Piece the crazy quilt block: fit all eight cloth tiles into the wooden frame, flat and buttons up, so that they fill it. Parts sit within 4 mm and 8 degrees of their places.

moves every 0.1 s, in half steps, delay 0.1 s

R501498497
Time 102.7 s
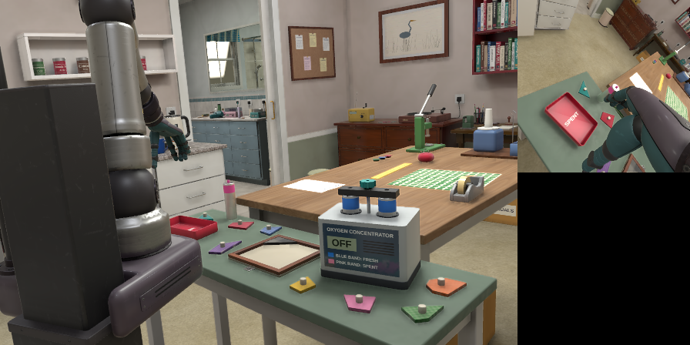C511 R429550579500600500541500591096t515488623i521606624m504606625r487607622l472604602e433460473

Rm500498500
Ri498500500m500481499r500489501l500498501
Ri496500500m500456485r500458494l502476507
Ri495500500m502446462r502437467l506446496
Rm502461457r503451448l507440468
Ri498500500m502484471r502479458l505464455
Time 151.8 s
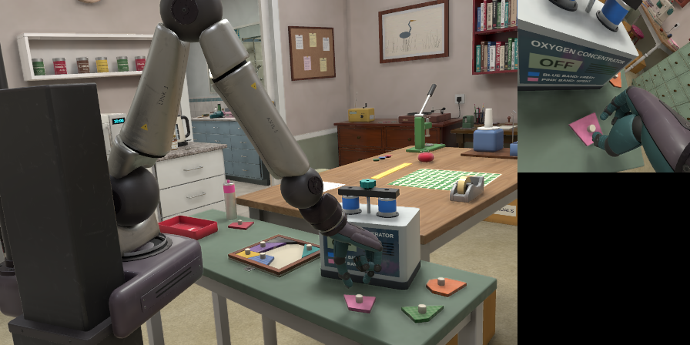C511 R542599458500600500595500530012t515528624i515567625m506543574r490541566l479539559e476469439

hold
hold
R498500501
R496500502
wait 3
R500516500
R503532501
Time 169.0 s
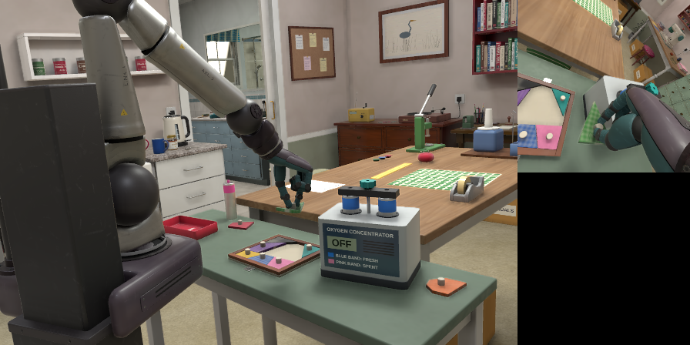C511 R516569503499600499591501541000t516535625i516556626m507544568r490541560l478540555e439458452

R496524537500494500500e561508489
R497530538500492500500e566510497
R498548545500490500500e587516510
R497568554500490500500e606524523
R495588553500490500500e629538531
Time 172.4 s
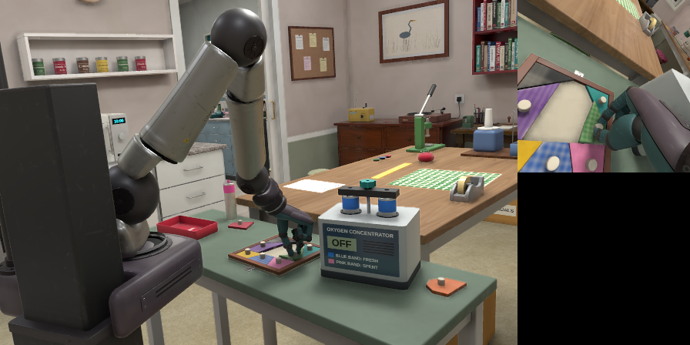C511 R516605520499600500588501547000t516535625i516556626m507544568r490541560l478540555e494480456

R499500498e492494512
Re477482532
Re461472550
Re452470560
Re450472561
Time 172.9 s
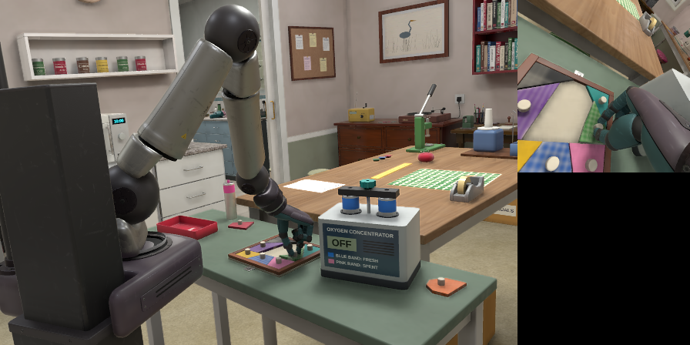C511 R516605520499600500588501547000t516535625i516556626m507544568r490541560l478540555e491477460

Re451476558
Re454482555
Re455484552
Rt501504499i500497499e461488545
R499498498t500501500i500499500
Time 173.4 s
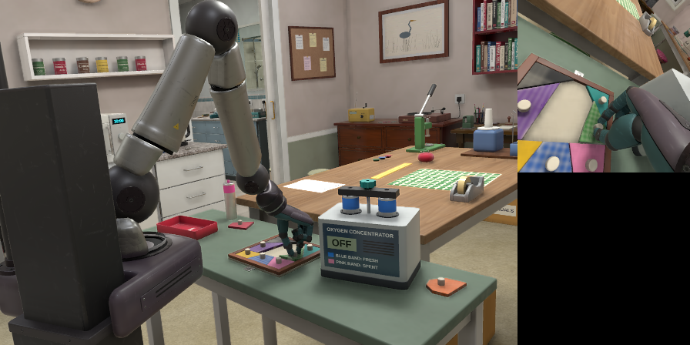C511 R516605520499600500588501547000t516535625i516556626m507544568r490541560l478540555e481473471

R499496498t500498500i500502500
Rt500496500i500503500
Rt500492499i499508499m500500501r500500501l500500501
Ri499509499m500500502r500499503l500500502
Rt499496500i499506500r500498503
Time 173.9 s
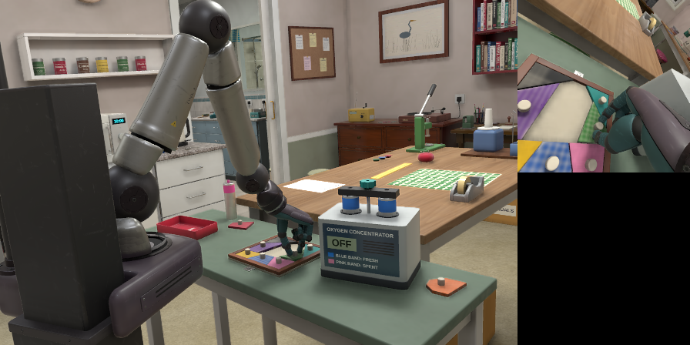C511 R516605520499600500588501547008t516529624i516562625m507544569r490541561l478540555e477472475

R499494498t500499500m499500502r500499503l500500502
R499482498t500501500m499500502r500500502
R499460498m500500502r500500502l501500502
R499438494500498500500m500500502
R501416487m500500502r500500501
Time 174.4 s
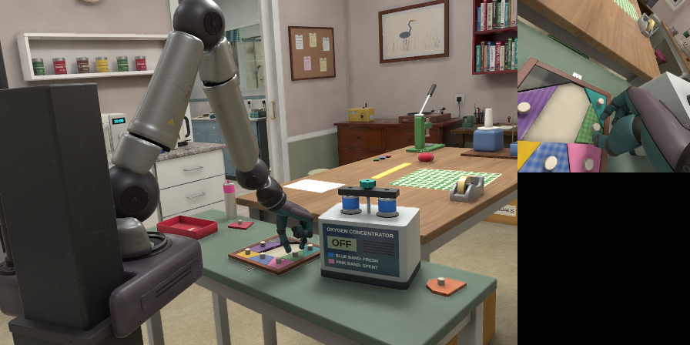C511 R516601520499600500588501547012t515528624i515567626m506543572r490540565l478540558e475470474

R501404478500496500500m500500502l500499501
R504406470500492500500
R506416464502490499500
R508424459502488499500
R509428446500488500500l501500500
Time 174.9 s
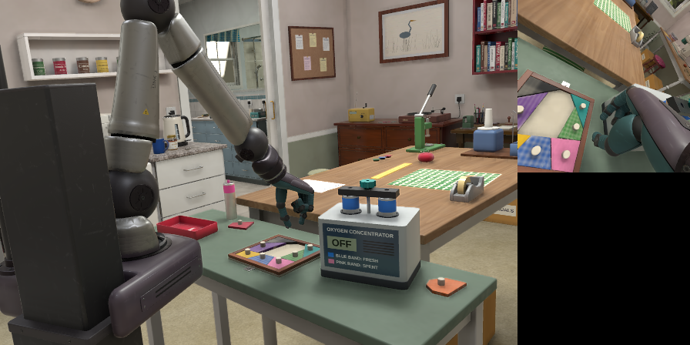C511 R517583515500600500586500551012t515528624i515566626m506543574r490540566l478539559e453461470

R511426421500484500500
R516426392498478501500
R525434373500472500500
R536444368500468500500
R551454373500464500500
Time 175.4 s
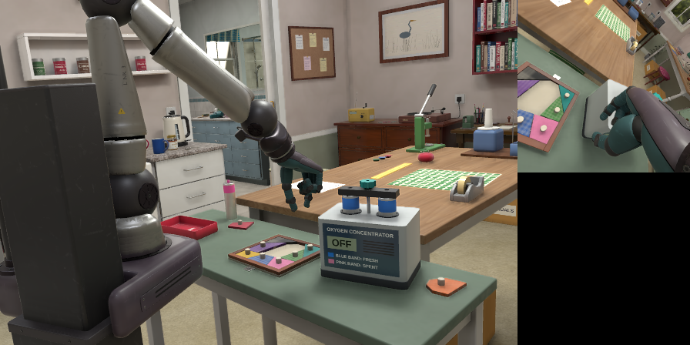C511 R520568497500600500577500564012t515528624i515566626m506543574r490540566l479539559e439458458

R570462380500462500500e553506536
R588472392498460501500e597514562
R604480404500458500500e633526569
R617490418500458500500e658542562
R627498431500458500500e667558543
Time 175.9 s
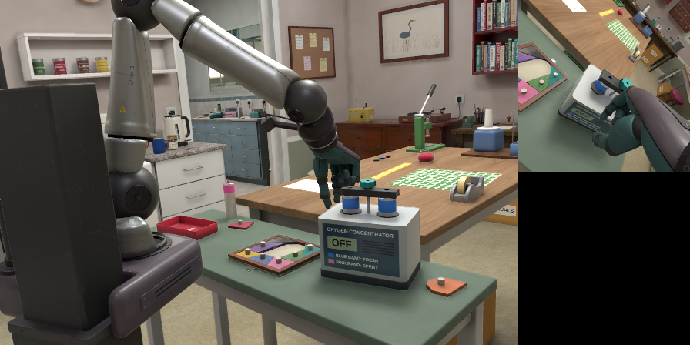C511 R537561474500600500556500583012t515528624i515566626m506543574r490540566l479539559e450460464

R632506442501460502500
R634514452501460502500
R635522460500460500500
R633534470502460499500
R627552481502462499500
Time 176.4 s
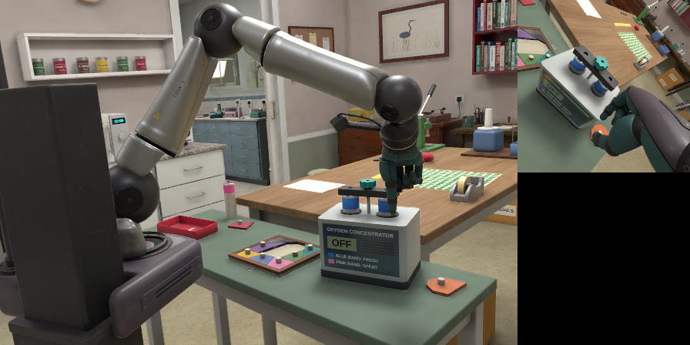C511 R565563463499600499530501595012t515528624i515566626m506543574r490540566l479539559e485475470

R613574494502464499500
R588598516501468497500
R560614533501474497500
R536620543501480497500
R523612542499486498500
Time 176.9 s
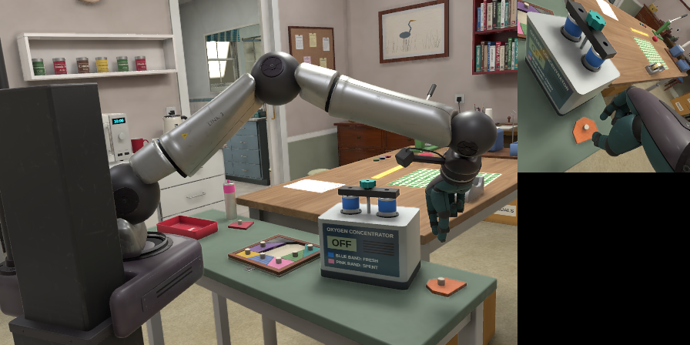C511 R584579463499600500508500600012t515528624i515566626m506543574r490540566l479539559e509498465

R514596531e529558502
R507572521499494498500
R502540510
hold
R498502501
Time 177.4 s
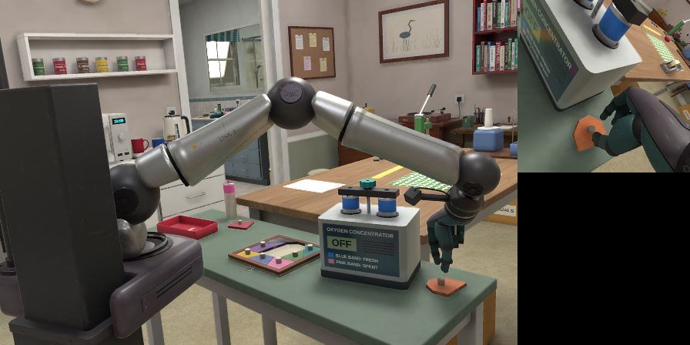C511 R588598470499600499500501600012t515528624i515566626m506543574r490540566l479539559e515511465

hold
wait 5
R497514499
R498530501
R496540502
R497536499
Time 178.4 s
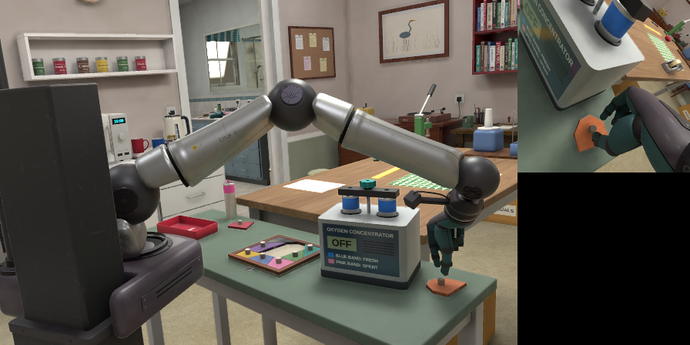C511 R588601470499600499501501600012t515528624i515566626m506543574r490540566l479539559e516512465

R497526499
R497516499
R497508499
R497504499
hold
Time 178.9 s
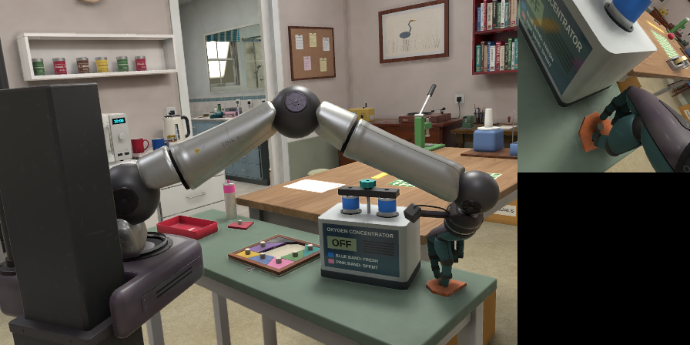C511 R588606470500600499500501600012t515528624i515566626m506543574r490540566l479539559e517515465

hold
hold
Rt500504500i501493500
R498500501
Rt500504500i501493499
Rt500504500i501493499
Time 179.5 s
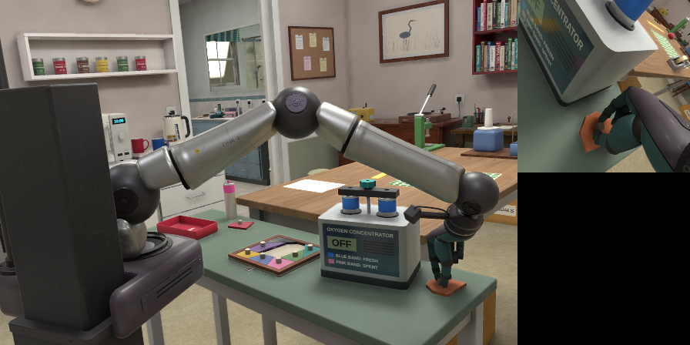C511 R588607470500600499501501600006t515531624i516560626m506543574r490540566l479539559e517515465

R497498499
Rt500501499i500499499
R497494499t500505498i500496498m500500498r500501498l500500498
R497488499m500500497r500500497
R497466497500502500500t500505499m500500497r500500497l500500497
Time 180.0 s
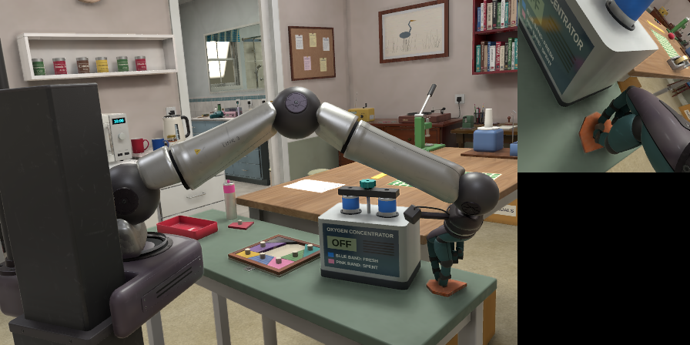C511 R588607470500600499501501600003t515533624i516558625m506543573r490540565l479539558e517515466

R494446492500506500500i501495499m500500497r500500497
R490426476500518500500m500500497r500500497l501501498
R482420460500530500500m500500497l500501498
R476430445500540500500
R472448436500546500500t500505499m500500498r500501498l500500499
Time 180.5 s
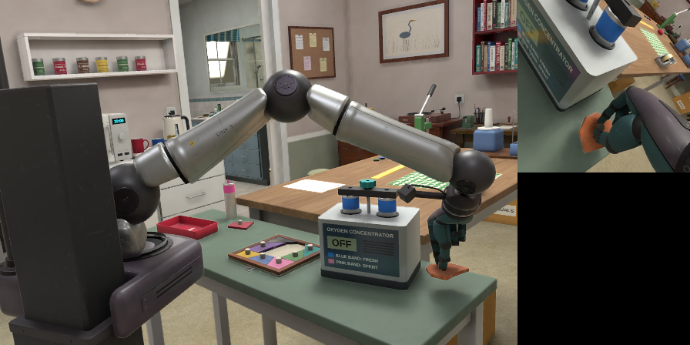C511 R587595466499600499512501599003t515533624i516557625m507544568r490540561l479540555e514507466

R470466432500548500500
R470476432500550500500
R471484434500550500500e468452488
R468488437500550500500t500503499i500497499r500501500
R464490442500550500500
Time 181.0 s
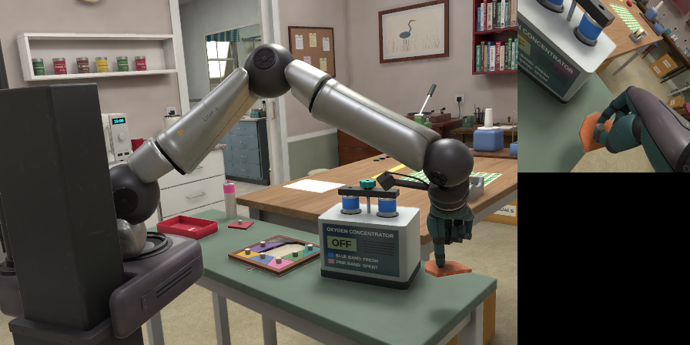C511 R581588452499600500545500589002t515533624i516557625m507544567r490541559l478540554e506495464

R456490449500550500500m500500501r500500501
R446490462500550500500l500500501
R437490475500550500500
R426490491498550501500
R413488505498550501500
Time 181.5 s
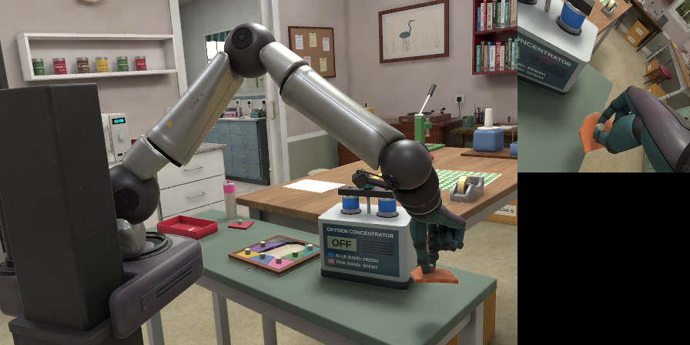C511 R573587444499600501572500570003t515533624i516558625m507544568r490541560l478540555e498485465

R399488524498548501500
R385488542500548500500t500505499i501495499l501500500
R377488558500544500500
R375490568500540500500i501494498m500500499l501500499
R376490576498536501500t500506499r500501499l500500499
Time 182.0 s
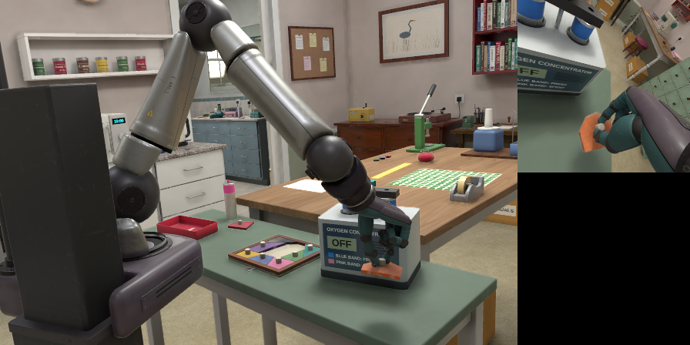C511 R550584451500600501593500538002t515533624i516557626m507544568r490541560l479540555e478471471

R380492581498532501500
R395494579500528500500
R411496572500524500500
R425498563501520502500
R441500554499516503500
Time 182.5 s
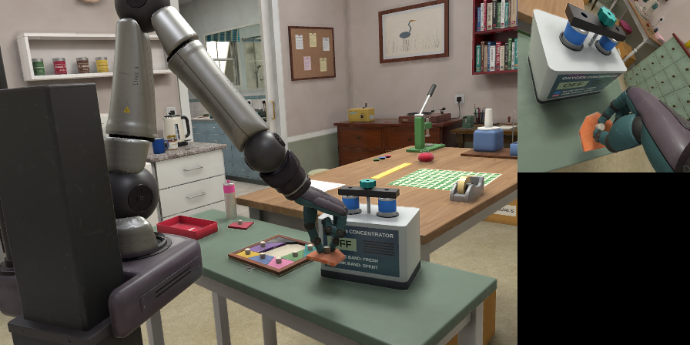C511 R528583467501600500599499517002t515533624i516557625m507544567r490542559l478540554e451461467

R453502547499514503500
R462504543499512503500
R466502543501510502500t500504499i500496499
R468500542500508500500
R468500547500510500500m500500501r500499501l500500501
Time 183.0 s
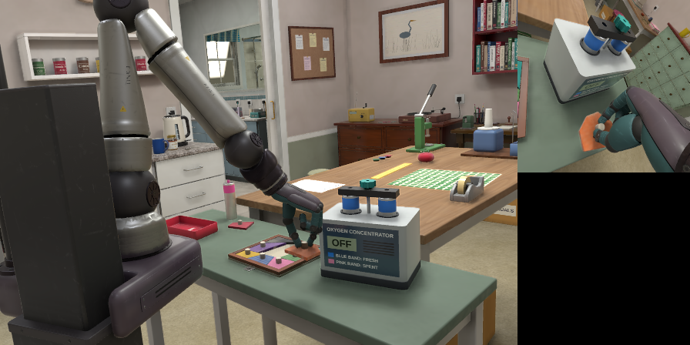C511 R518583476499600500600501507002t515533624i516557625m507544567r490542559l478540554e441460469

R462500567500514500500
R457502591500518500500
R461504615500522500500e426532585
R470508631500522500500e437540591
R487512639502520499500e459544592
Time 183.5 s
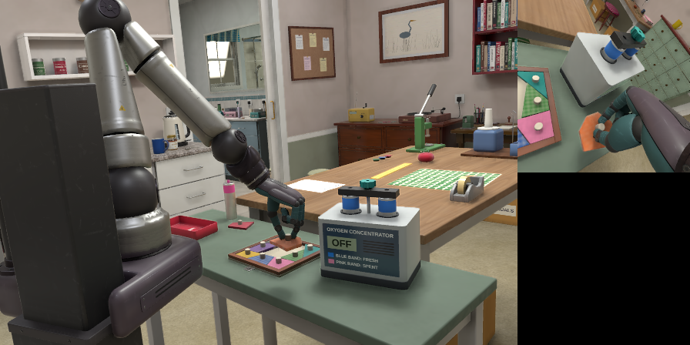C511 R511583493500600500600500495002t515533624i516558626m507544568r490541560l478540555e428463482

R503518641502518499500e484546588
R515524640502516499500t500505498i501494498
R523530638501516502500t500506498i501493498m500500499l501500499
R525540631501514502500r499501499
R524550619501512502500
